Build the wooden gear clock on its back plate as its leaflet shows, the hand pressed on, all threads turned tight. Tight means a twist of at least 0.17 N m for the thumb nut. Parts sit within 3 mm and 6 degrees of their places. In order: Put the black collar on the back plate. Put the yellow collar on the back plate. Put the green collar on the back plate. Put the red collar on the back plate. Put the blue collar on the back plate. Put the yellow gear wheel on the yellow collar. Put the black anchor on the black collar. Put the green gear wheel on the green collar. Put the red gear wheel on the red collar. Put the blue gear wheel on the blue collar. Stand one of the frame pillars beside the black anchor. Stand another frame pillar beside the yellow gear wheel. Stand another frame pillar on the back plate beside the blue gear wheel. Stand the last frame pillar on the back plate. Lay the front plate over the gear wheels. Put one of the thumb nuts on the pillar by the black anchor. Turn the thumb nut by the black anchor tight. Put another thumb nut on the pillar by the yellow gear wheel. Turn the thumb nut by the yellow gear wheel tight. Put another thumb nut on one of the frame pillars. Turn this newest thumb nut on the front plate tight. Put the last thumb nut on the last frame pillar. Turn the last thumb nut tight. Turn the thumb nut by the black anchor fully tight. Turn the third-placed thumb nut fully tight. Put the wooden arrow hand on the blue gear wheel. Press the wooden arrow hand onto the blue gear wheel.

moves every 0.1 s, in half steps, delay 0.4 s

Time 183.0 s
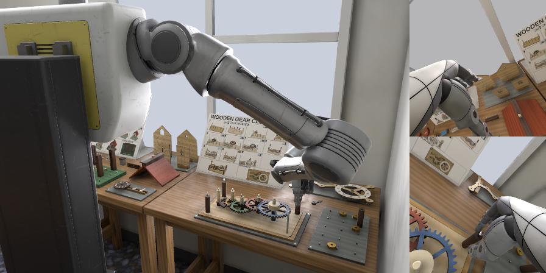C517 R578634497498600502549500587017t515528634i516574635m506547578r489544571e562550391 L427561593500600500467500406104t509510633i525388635m506387635r489387631e331493550

R614496452497580497500
R616500452497580497500e492532527
R614498452497578497500e498528538
R603498455497572497500e501526543
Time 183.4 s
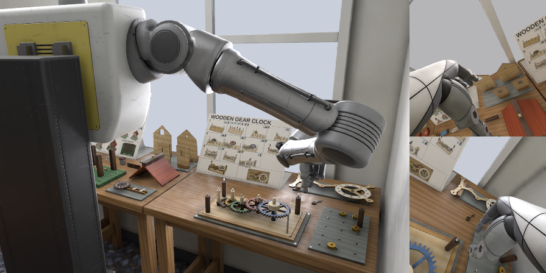C517 R589622492498600502571500571016t515528634i516574635m507547580r489544571e563547388 L427561593500600500467500406104t509510633i525388635m506387635r489387631e331493550

R586502462499562498500e500526546
R560512473499546498500
R536520483499528498500
R513518490
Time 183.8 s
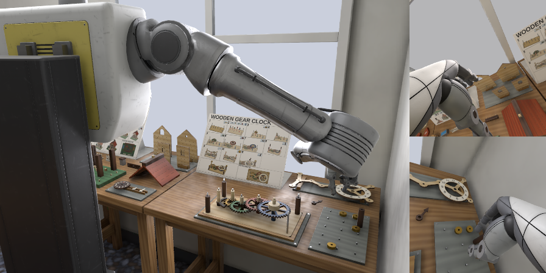C517 R613622483499600501597501524016t515528634i516574635m507547580r489544571e562552393 L427561593500600500467500406104t509510633i525388635m506387635r489387631e331493550

R503506497499504498500
hold
R497498499
hold
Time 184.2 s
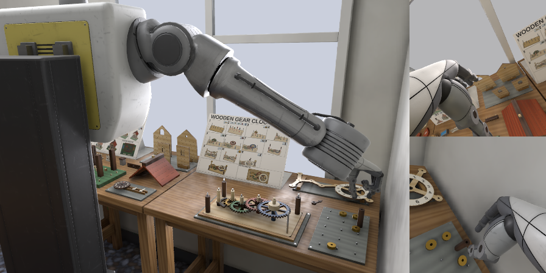C517 R625625478499600501600501496016t515528634i516574635m507547580r489544571e561556399 L427561593500600500467500406104t509510633i525388635m506387635r489387631e331493550

hold
hold
R499498498
hold
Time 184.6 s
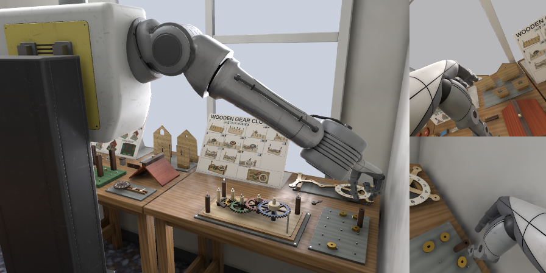C517 R625626478500600500600500496016t515528634i516574635m507547580r489544571e561556399 L427561593500600500467500406104t509510633i525388635m506387635r489387631e331493550

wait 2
R496518500
R496538500499500498500t500505499i500495499r500500499
R496544500t500501500i500499500r500499500
R498536501t500502500i500498500r500499500
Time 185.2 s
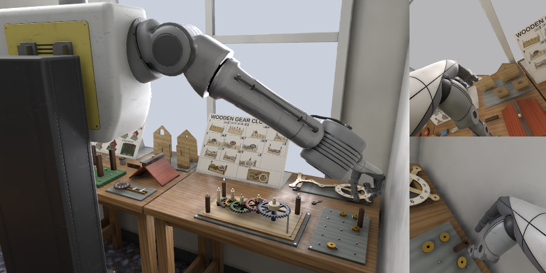C517 R625626478500600500600500496016t515528634i516574635m507547580r489544571e561556399 L427561593500600500467500406104t509510633i525388635m506387635r489387631e331493550

R498528501t500506499i500494499m500500499r500500499
R497522499t500501500i500499500m500500501r500501500
R497512497t500505499i500494499m500500499r500501499
Rt499497501i499503501m500500501r500500501
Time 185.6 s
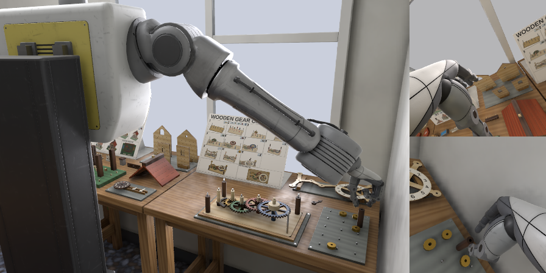C517 R625634478500600500600500496014t515529634i517572635m507547580r489543571e559561402 L427561593500600500467500406104t509510633i525388635m507387635r489387631e331493550

R499498498500502500500
hold
R497496499i500501500
Rt500502500i500497500
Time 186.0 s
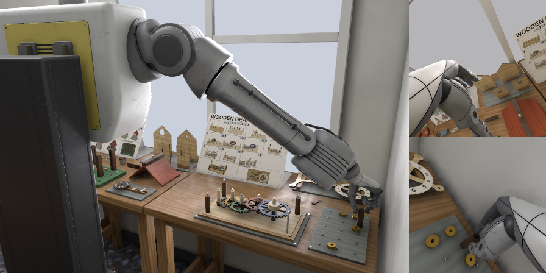C517 R625637478500600500600500496008t516533633i517568635m507547579r489544571e558562403 L427561593500600500467500406104t509510633i525388635m506387635r489387631e331493550

Rt501506500i501494500
hold
Rt501505500i501495500
Rt500504499i500495499m500500499r500500499
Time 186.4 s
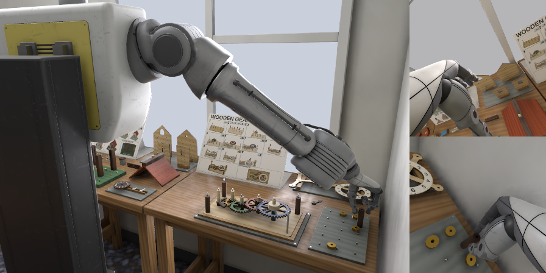C517 R625637478500600500600500495011t515531634i516570636m507547580r489543571e558563403 L427561593500600500467500406104t509510633i525388635m507387635r489387631e331493550

Rt501509497i501490497m500500497r500500497
Rt501514495i502486495m500500496
Rt501513495r500500497
R497496499t501514496i502486495m500500497r500500497
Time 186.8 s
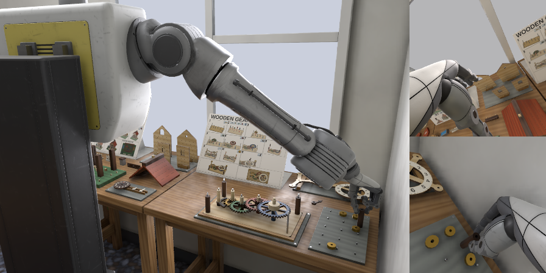C517 R625637478500600500600500495004t516535635i517566636m507547580r489543571e558563403 L427561593500600500467500406104t509510633i525388635m506387635r489387631e331493550

R497490499t501514496m500500497r500500497
R497480499t501514496m500500497r500500497
R497468499t501514496m500500497r500501497
R497462499t501514496m500500497r500501497e513480495
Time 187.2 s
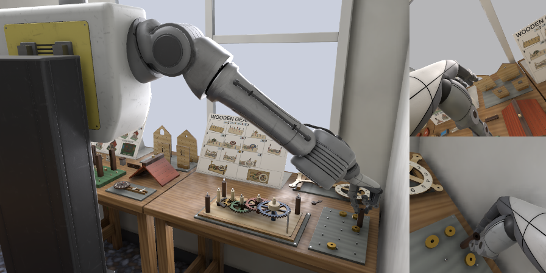C517 R625637478500600500600500495003t516537634i517564635m507547576r489543567e558563403 L427561593500600500467500406104t509510633i525388635m506387635r489387631e331493550

R497462499t501514496m500500497r500501497
R497468499t501514496m500500497r500501497
R497480499t501514496m500500497
Rt501514496m500501497r500501499
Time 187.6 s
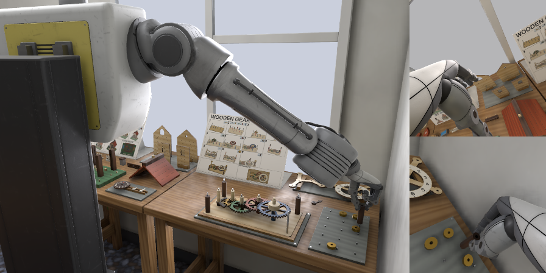C517 R625632478500600500600500495003t516537634i517564635m507547573r489544564e559560401 L427561593500600500467500406104t509510633i525388635m506387635r489387631e331493550

Rt501514495r500502499
Rt501514495
R497494499t501514495
R497474499t500514496
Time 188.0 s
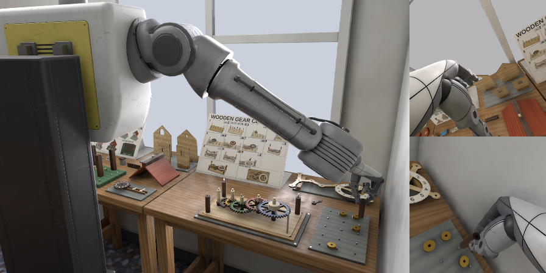C517 R625628478500600500600500495003t516537634i517564635m507548569r489545561e560558400 L427561593500600500467500406104t509510633i525388635m506387635r489387631e331493550

R495450498t500513496
R488426496500496500500t500513496
R474420494500490500500t500514496e517456469
R439440489500470500500t500514496e508452442
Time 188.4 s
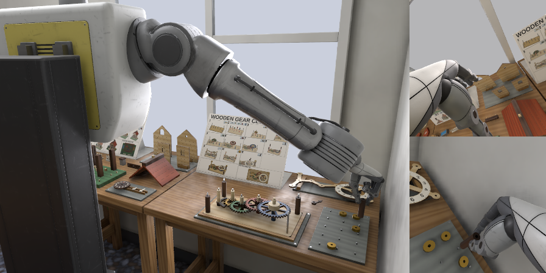C517 R625627478500600500600500495003t516537634i517564635m507548568r489547560e561557400 L427561593500600500467500406104t509510633i525388635m506387635r489387631e331493550

R402470482500450500500t500514496e496454422
R379490479498438501500t500514495
R376496478501438502500t500514495
R374500479501438502500t500514495
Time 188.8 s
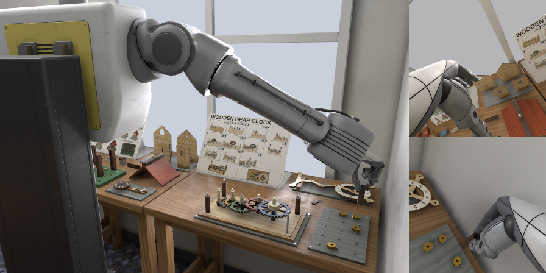C517 R616613477501600500600499509003t516537634i517564635m507548568r489547560e563549392 L427561593500600500467500406104t509510633i525388635m506387635r489387631e331493550

R376500478501438502500t500514496e485456437
R376500478501438502500t500513496e488452446
R379500479501440502500t500513496
R388500482502444504500t500514496
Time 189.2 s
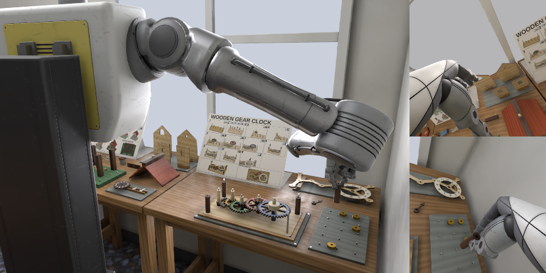C517 R595612473501600500589499545003t516537634i517564635m507548568r489547560e560541375 L427561592500600500467500406104t509510633i525388635m506387635r489387631e331493550

R404500482502452504500t500514496
R429510486501466502500t500514496
R456518492501478502500t500514495
R479516496t500514495
